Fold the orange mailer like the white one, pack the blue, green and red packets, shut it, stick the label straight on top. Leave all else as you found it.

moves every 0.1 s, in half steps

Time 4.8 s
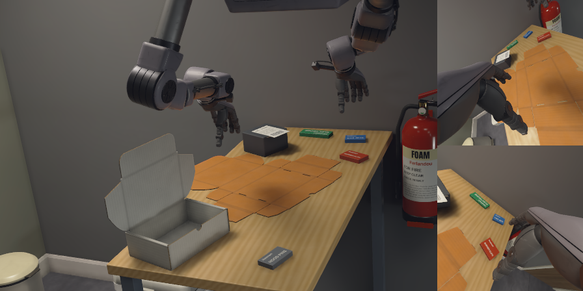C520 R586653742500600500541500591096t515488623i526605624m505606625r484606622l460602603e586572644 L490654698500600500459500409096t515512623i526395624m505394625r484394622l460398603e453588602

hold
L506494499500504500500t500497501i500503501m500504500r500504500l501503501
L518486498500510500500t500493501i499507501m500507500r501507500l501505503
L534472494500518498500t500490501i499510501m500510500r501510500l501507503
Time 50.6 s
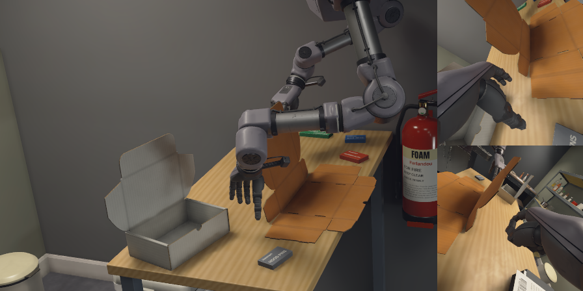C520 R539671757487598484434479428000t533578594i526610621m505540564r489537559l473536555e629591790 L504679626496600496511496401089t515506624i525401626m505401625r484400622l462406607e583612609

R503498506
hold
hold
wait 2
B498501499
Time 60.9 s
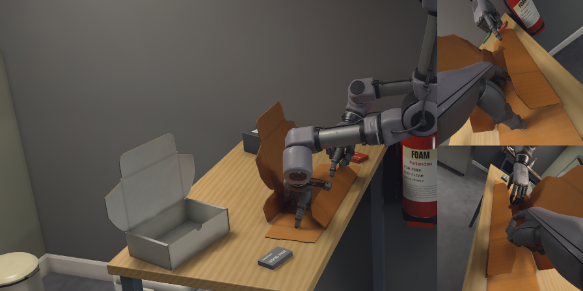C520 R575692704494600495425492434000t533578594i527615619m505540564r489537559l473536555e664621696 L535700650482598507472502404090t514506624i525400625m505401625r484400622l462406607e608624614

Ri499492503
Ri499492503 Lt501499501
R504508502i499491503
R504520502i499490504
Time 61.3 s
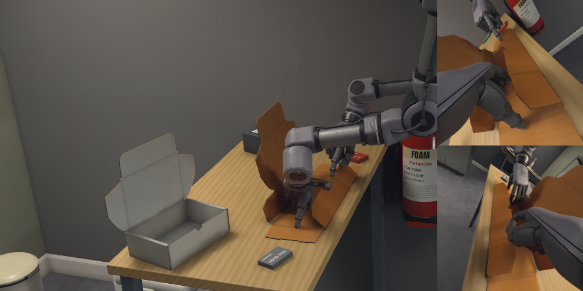C520 R574692704494600494425492434000t533578594i527614620m505540564r489537559l473536555e664621696 L536700650482598507471502404090t514506625i525400625m505401625r484400622l462406607e608624614

R506526501i499489504
R510528499i499488504 Lt501498500i500502501
R512528497 Lt500496500i500502501m500501500
R514528497i499486505
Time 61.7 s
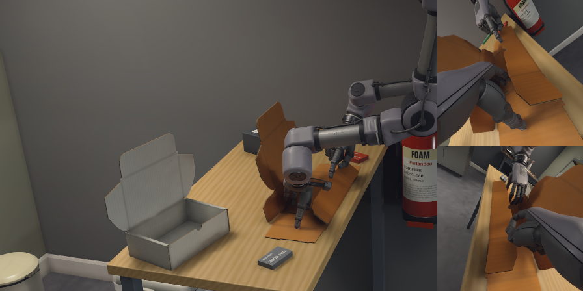C520 R574694705491599493425488435000t533578594i527615619m505540564r489537559l473536555e665621698 L536700650483598508471502404090t515506624i525400625m505401625r484400622l462406607e608623614

Lt500497501
R514526495507498491500i498485505
Ri498484505 Lt500498501
R514526495i498483505
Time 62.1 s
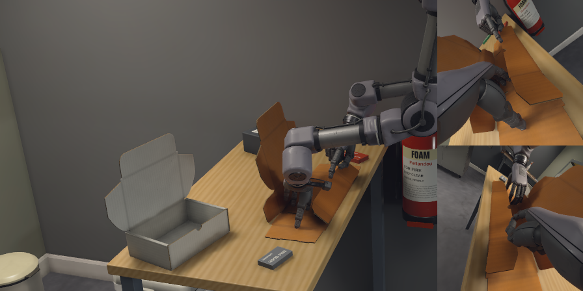C520 R574694705490599492425487435000t533578594i527615619m505540564r489537559l473536555e665621699 L536700650483598508471502404090t515506625i525401625m505402625r484400622l462405607e608624614

Lt500496500
Ri498480506 Lt500495501i500503501
R514526495i498479507
R514528495i498479507 Lt500496501i500503501
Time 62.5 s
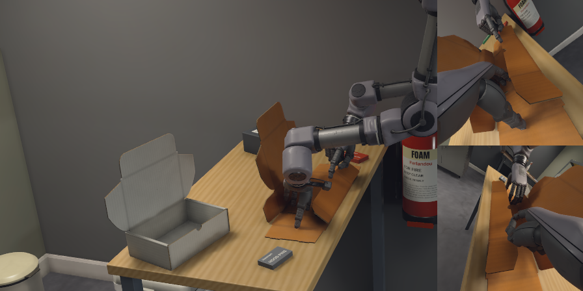C520 R574694705490599492425487435000t533578594i527614619m505540564r489537559l473536555e665621699 L535700650483598508471502404090t515506625i525400626m505402625r484400622l462405607e608624614

Ri498479507
Ri498480506 Lt500495501
Ri498479506 Lt500494501
Ri498478506 Li500504500
Ri498477507
Li500504501
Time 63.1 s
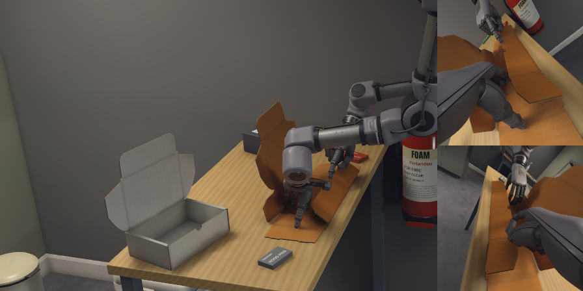C520 R574694705489599491425486435000t533578594i527614620m505540564r489537559l473536555e665621699 L535700650483598507471502404090t515506625i525400625m505402625r484400622l462405607e608624614

R516530496i497476507 Lt500496501i500503501
hold
R518528496 Lt500497500i500502500
Ri497475506
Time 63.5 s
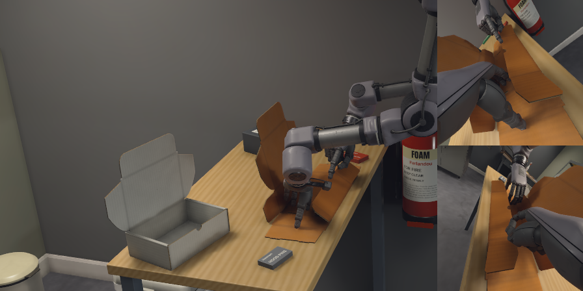C520 R573694705489599491425486435000t533578594i527614620m505540564r489537559l473536555e665621699 L535700650483598508471502404090t515506625i525400625m505402625r484400622l462405607e608624614

Li500502501
R518530496i497474506 Lt500498501
R518530496i497473506 Li500502501m500499500
hold
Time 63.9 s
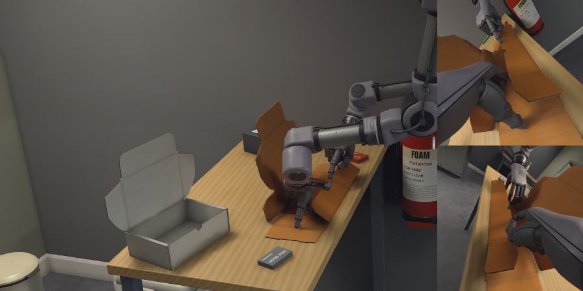C520 R573694705489599491425486436000t533578594i527613620m505540564r489537559l473536555e665621699 L535700650483598508471502404090t515506625i525400625m505402625r484400622l462405607e608624614

Ri497472506
Lt500495501i500503501m500501500
Ri497472506 Lt500492501i500504501m500502500
Ri497471506 Li500505501
hold
Ri497471505 Lt500494501i500504501
Ri497470505 Lt500496501m500499500
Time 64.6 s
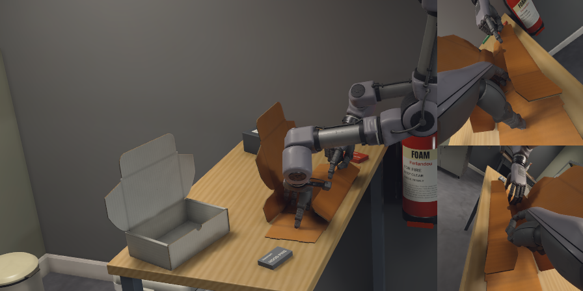C520 R573694704489599491425486436000t533578594i527612621m505540564r489537559l473536555e665621699 L535700650483598507471502404089t515505625i525400625m505403625r484400622l462404606e608624614

R522528496 Lt500497500i500503500
R529520493511500487500i497470505 Lt500498500
R541510488509506487500 Lt500498500m500499500
R552504482503512492500i497471505 Lt500498501i500502501
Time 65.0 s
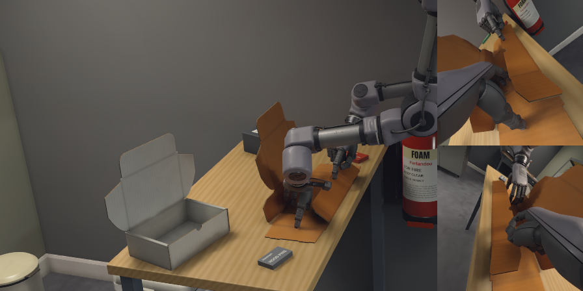C520 R577694703491599492423488437000t533578594i525594625m505540564r489537559l473536555e668620696 L535700650482598507471502404090t515506624i525399625m505402625r484400622l462404606e608624614

R545492483496520502500i499489501
R546494483491524509500i500500501 Lt501499501
R545504485489524513500i500504500
R543510489488524515500i501507500 Lt501497500i500502500
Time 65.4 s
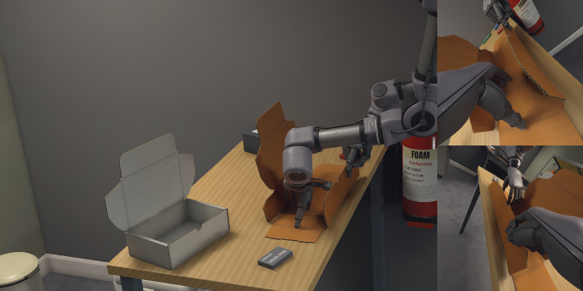C520 R585693699483598488415480452000t533578595i524586626m505540564r489537559l473536555e680615692 L536700650482598508471502404090t514505625i525400625m505401625r484400622l462404606e608624614

R543512491488524515500i502517497 L510530499t501494501i500504501m500501500
R546516493486522518500i502518496 Lt501491501i500505501m500502500
R544516493488520517500i502515496 Lt501493501i500504501m500501500
R538516498492518515500i501509498 L510530499t501495501
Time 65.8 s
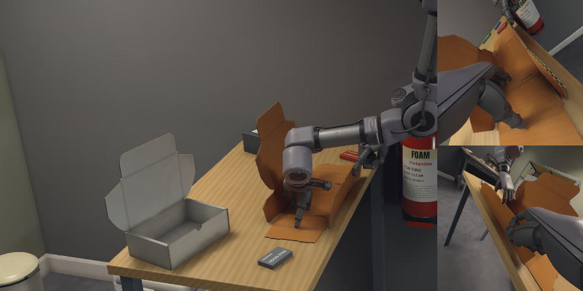C520 R594695697469593483412465469000t533578595i526605622m505540564r489537559l473536555e690610695 L535700650482598507471502404090t514506624i525400625m505403625r484400622l462404606e608624614

R528512497493514511500 Lt501496501i500503501m500499500
R514506501 Lt501497501
R506502501498502502500 Li500502501
R502502502 Lt501498500
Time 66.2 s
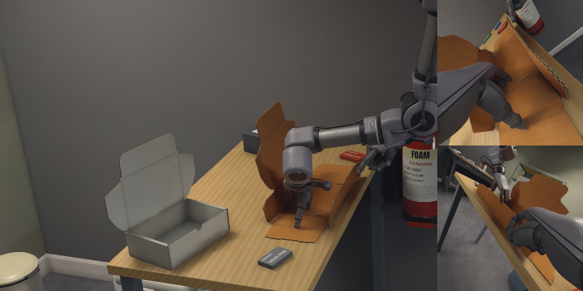C520 R597697697462591483412459476000t533578595i526610622m505540564r489537559l473536555e693608698 L535700650482598508471502404090t514506625i525400625m505402625r484400622l462404606e608624614

Lt501498500
Lt501497500i500503500
Li500502500
Lt501498501
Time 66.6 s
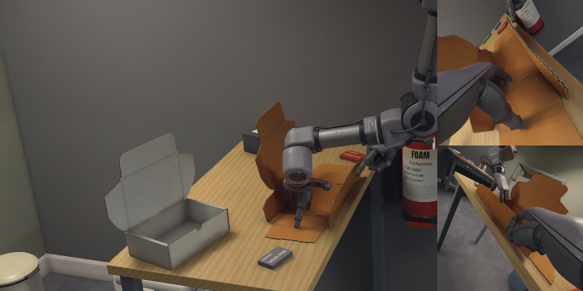C520 R597697697462591482412459477000t533578595i526610622m505540564r489537559l473536555e693608698 L535700650482598508471502404090t514506624i525400625m505402625r484400622l462404606e608624614

R504500502
R506500501 Lm500499500
hold
R504502502
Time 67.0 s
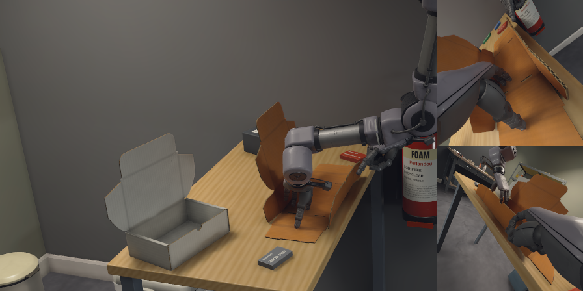C520 R597697697462591483412459476000t533578595i526610622m505540564r489537559l473536555e694608699 L536700650482598508471502404090t514506625i525400625m505401625r484400622l462404606e608624614

hold
hold
R511500507504496498500
R520498516510490495500
R531498527515484494500
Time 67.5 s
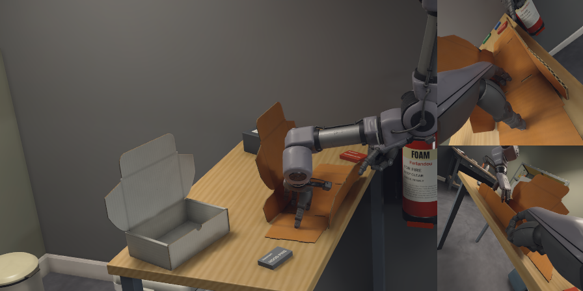C520 R599697698465592484412461472000t533578595i526610622m505540564r489537559l473536555e695607699 L536700650482598508471502404091t514506625i525400625m505401625r484400622l462404606e608624614

R536498534519480492500
R530500541523476490500
R513502543521476490500
R501498550521476490500
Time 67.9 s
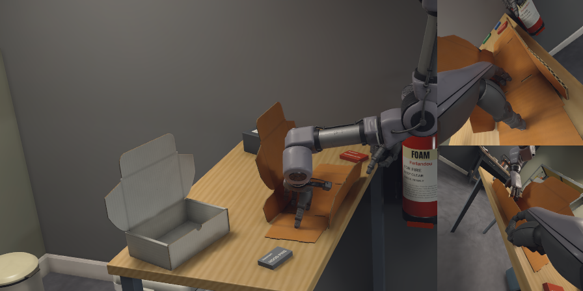C520 R604697707473596493416473452000t533578595i526610622m505540564r489537559l473536555e697606705 L536700650482598508471502404091t514506625i525400625m505401625r484400622l462404606e608624614

R500492558521478490500
R482488558513486491500
R454486557503494494500
R434486539495498494500
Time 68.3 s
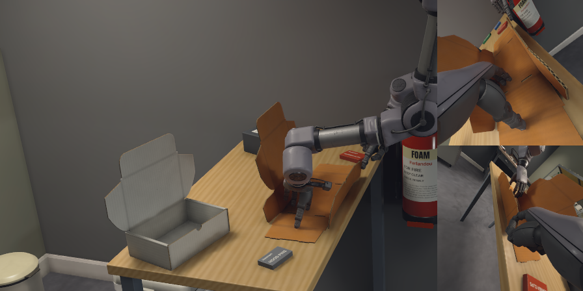C520 R599695719479598499421483441000t533578595i526610622m505540564r489537559l473536555e693610715 L536700650482598508471502404091t514506625i525400625m505401625r484400622l462404606e608624614

R427488518489500491500i500501499
R423488490487498487500
R428488469488496483500
R440492450488492479500
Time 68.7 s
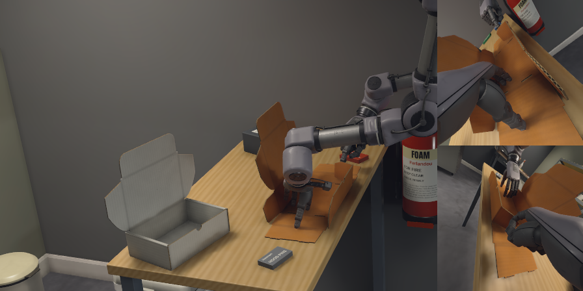C520 R583692718488599491421485441000t533578595i526609622m505540564r489537559l473536555e677618714 L536700650482598508471502404091t514506624i525400625m505401625r484400622l462404606e608624614

R460496442490486479500
R476500446492478485500i500503499
R488504459495470492500
R499506470498468498500
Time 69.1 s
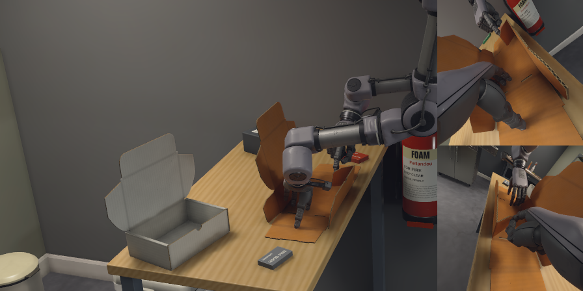C520 R577692707501599484430490429000t533578595i527611621m505540564r489537559l473536555e663623707 L535700650482598508471502404091t514506625i525400625m505401625r484400622l462404606e608624614

R505506469500470500500
R510506477500480498500
R507504487
hold
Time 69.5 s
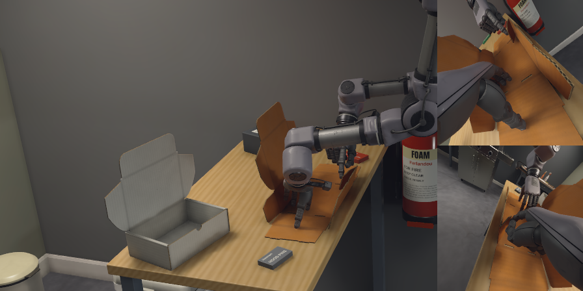C520 R578693702504599484441490420000t533578595i527611621m505540564r489537559l473536555e659623704 L535700650482598508471502404091t514506624i525400625m505401625r484400622l462404606e608624614

R504502502500500500500 Lt501497500
Ri500499500
R504500502i500499500
R496498504500504500500 Lt501498501
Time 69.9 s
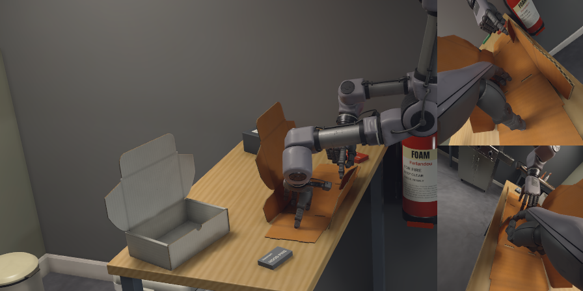C520 R578693702504599484441490420000t533578595i527611621m505540564r489537559l473536555e659623704 L535700650482598508471502404091t514506624i525400625m505401625r484400622l462404606e608624614

R485496510500512500500
R478490518500520500500i500499501
R476484525502528502500
R481484526502528502500
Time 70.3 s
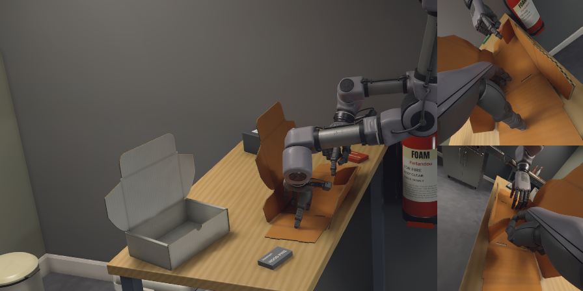C520 R573691705501599484431490429000t533578595i526610622m505540564r489537559l473536555e659623705 L535700650482598508471502404091t514506624i525400625m505401625r484400622l462404606e608624614

R488488523502524502500 Lt501497501
R493492515502514500500i500501500
R501498506500506500500 Lt501496501
Lt501495501i500503501m500501500
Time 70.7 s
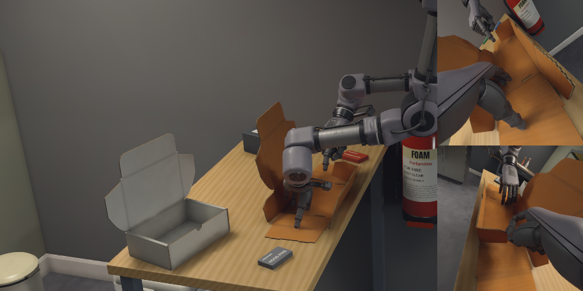C520 R570689709499599485423490438000t533578595i526611622m505540564r489537559l473536555e660623705 L535700650482598508471502404090t514506625i525400625m505401625r484400622l462404606e608624614

Lt501493501i500504501
hold
R502500502 Lt501494501
R501498514502500500500 Lt501495501
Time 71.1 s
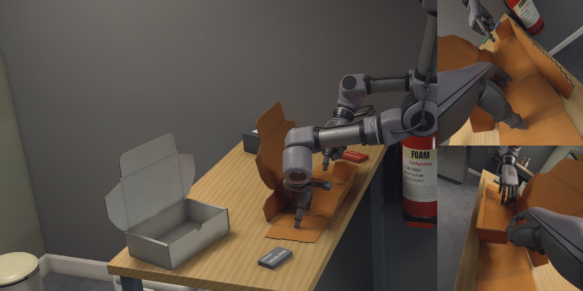C520 R570689709499599485423489438000t533578595i526611622m505540564r489537559l473536555e661623706 L535700650482598507471502404090t514506625i525400625m505402625r484400622l462404606e608624614

R501498532502502500500 Lt501496501i500503501
R500496560504506502500 Lt501497501
R501496584506510501500 Lt501498500m500499500
R500504599508514503500
